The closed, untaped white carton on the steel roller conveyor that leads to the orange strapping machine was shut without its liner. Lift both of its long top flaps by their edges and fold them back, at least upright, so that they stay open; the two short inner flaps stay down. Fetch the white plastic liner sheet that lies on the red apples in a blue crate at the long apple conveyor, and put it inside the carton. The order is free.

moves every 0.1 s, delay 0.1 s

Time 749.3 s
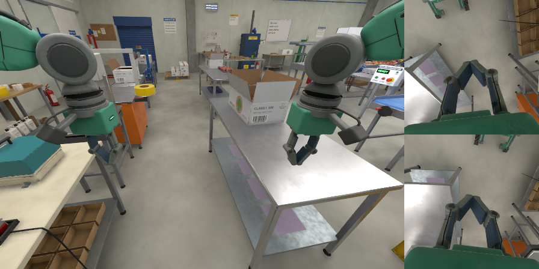C531 R559560323500600500400500499000e608467259 L449560322500600500400500500000e385483269 E500531

B537501536
B532501531
B526501526
B521500521
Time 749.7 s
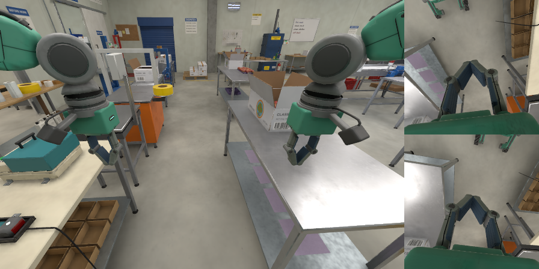C531 R559560323500600500400500499000e607467261 L449560322500600500400500500000e385483270 E500531

B515500515
B510500509
hold
hold
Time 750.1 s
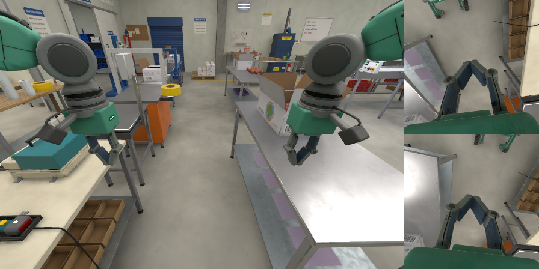C531 R559560323500600500400500499000e607467263 L449560322500600500400500500000e385483270 E500531

hold
hold
hold
hold
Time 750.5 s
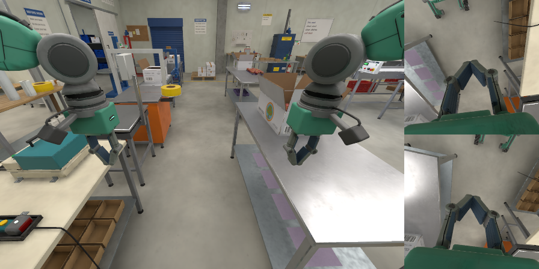C531 R559560323500600500400500499000e607467264 L449560322500600500400500500000e385483271 E500531

B501500500
B505500500
B510500500
B516500500
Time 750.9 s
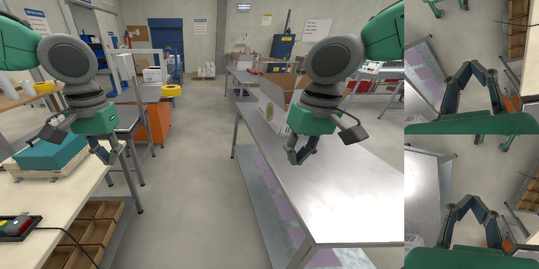C531 R559560323500600501400500499000e607467264 L449560322500600500400500500000e385483271 E500531

B522500500
B528500500
B533500501
B537500501
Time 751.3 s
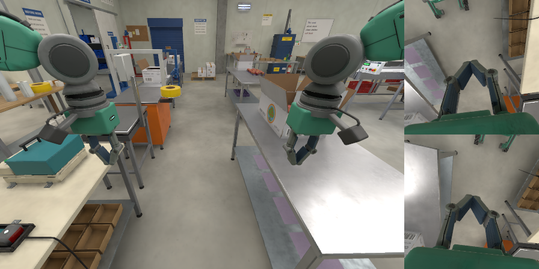C531 R559560323500600500400500499000e607467263 L449560322500600500400500500000e385483269 E500531

B542500500
B547500500
B552501501
B556501501
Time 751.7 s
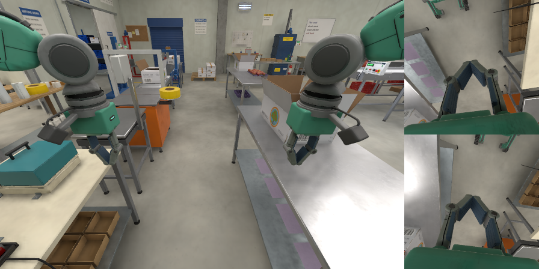C531 R559560323500600501400500499000e607467262 L449560322500600500400500500000e385483269 E500531

B560500500
B563500500
B566500501
B570500501
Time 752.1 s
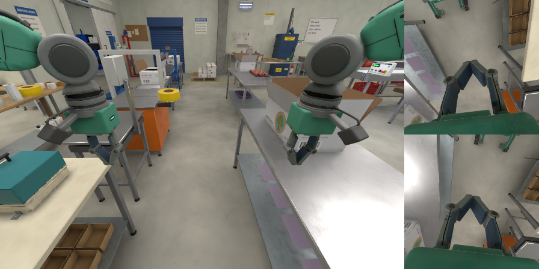C531 R559560323500600500400500499000e607467261 L449560322500600500400500500000e385483267 E500531

B572500501
B575501500
B576501500
B578500501
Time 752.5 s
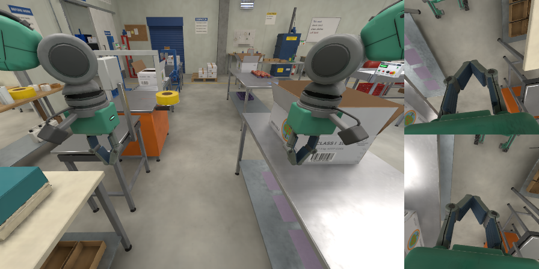C531 R559560323500600500400500499000e607467260 L449560322500600500400500500000e385483267 E500531

B579500501
B580500501
B579500501
B580500501
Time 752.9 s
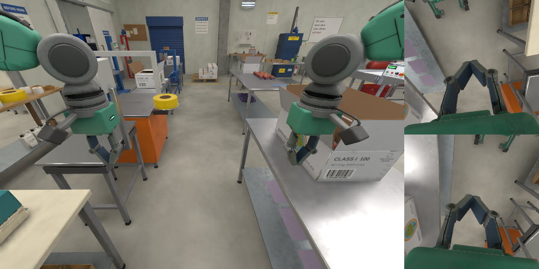C531 R559560323500600500400500499000e607467259 L449560322500600500400500500000e385483266 E500531

B579501501
B578501500
B576501500
B575500501
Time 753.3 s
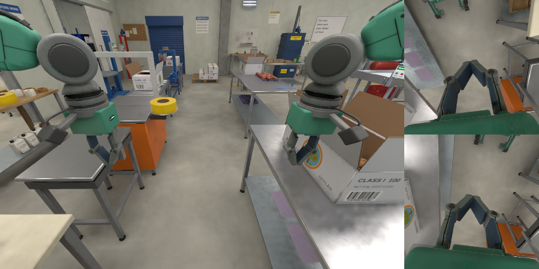C531 R559560323500600500400500499000e607467259 L449560322500600500400500500000e385483266 E500531

B573500501
B571500501
B568500500
B564500501
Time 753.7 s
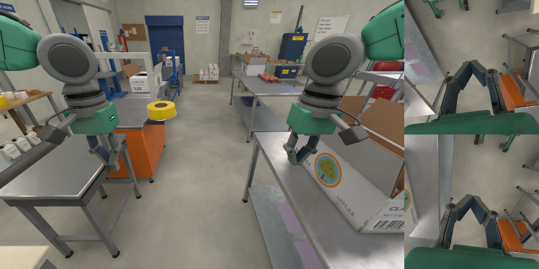C531 R559560323500600500400500499000e607467260 L449560322500600500400500500000e385483267 E500531

B560500501
B557500501
B553500500
B548501500
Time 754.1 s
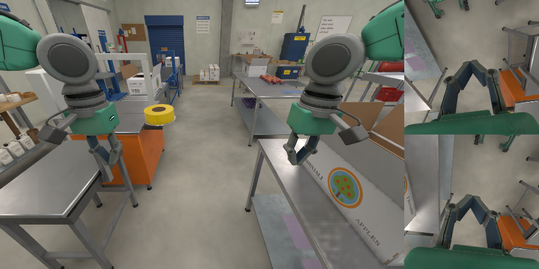C531 R559560323500600500400500499000e607467261 L449560322500600500400500500000e385483267 E500531

B544501500
B539500500
B534500500
B528500501
